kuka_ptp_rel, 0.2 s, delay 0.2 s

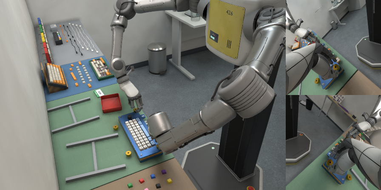R joints 74 53 -116 91 -32 30 79, 509 -148 72, 0 -2 -100, -24 97 -1, 30, tips 15 28 134, 26 74 136, 7 74 135, -11 43 71. L joints 75 52 -118 91 -30 29 75, 509 137 70, 1 0 -100, 28 96 1, 30, tips 15 -28 134, 25 -74 136, 7 -74 135, -11 -44 71. Torso joints 850. Base. Camera 826 829 854, -29 -77 -57, -92 39 -7

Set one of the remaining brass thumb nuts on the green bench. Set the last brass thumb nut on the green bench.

R: PTP_REL {A1 3.55, A2 -1.28, A3 -7.84, A4 8.93, A5 8.57, A6 -23.95, A7 12.17}
R: GRIP(30.5)
L: PTP_REL {A1 2.30, A2 -6.32, A3 -1.04, A4 -6.45, A5 -5.64, A6 13.02, A7 -13.55}
L: GRIP(29.6)
